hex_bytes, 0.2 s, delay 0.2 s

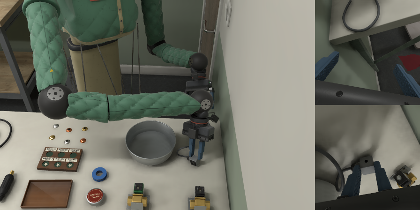R 144 952 735, -6 88 -48, 78 -26 -57, 27. L 191 990 1039, 1 68 -74, -85 39 35, 110. Camera 989, 0 69 73, 100 0 0

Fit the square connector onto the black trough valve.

7C281E777800800800FFF800800800800800800000
